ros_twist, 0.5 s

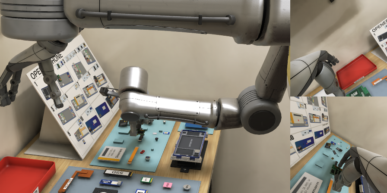R 534 -385 61, 8 0 -100, -8 -100 0, 14, tips 16 29 122, 18 72 124, 7 47 76, -11 44 68. L 673 -26 310, 0 0 -100, -100 0 0, 104, tips 9 10 133, 25 -112 135, 6 -113 135, -11 -113 131. Base. Camera 195 876 736, 22 -89 -39, -97 -23 -2

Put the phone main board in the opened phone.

right_twist: {linear: {x: -0.229, y: 0.075, z: 0.002}, angular: {x: 0.09, y: -0.05, z: -0.01}}
right_gripper: {position: 0.010}
right_thumb: {thumb_x: 0.000, thumb_y: 0.000, thumb_z: 0.000}
right_index: {index_x: 0.000, index_y: 0.000, index_z: 0.000}
right_middle: {middle_x: 0.000, middle_y: 0.000, middle_z: 0.000}
right_ring: {ring_x: 0.000, ring_y: 0.000, ring_z: 0.000}
left_twist: {linear: {x: 0.000, y: 0.000, z: 0.000}, angular: {x: 0.00, y: 0.00, z: 0.00}}
left_gripper: {position: 0.104}
left_thumb: {thumb_x: 0.000, thumb_y: 0.000, thumb_z: 0.000}
left_index: {index_x: 0.000, index_y: 0.000, index_z: 0.000}
left_middle: {middle_x: 0.000, middle_y: 0.000, middle_z: 0.000}
left_ring: {ring_x: 0.000, ring_y: 0.000, ring_z: 0.000}
cmd_vel: {linear: {x: 0.000, y: 0.000}, angular: {z: 0.000}}
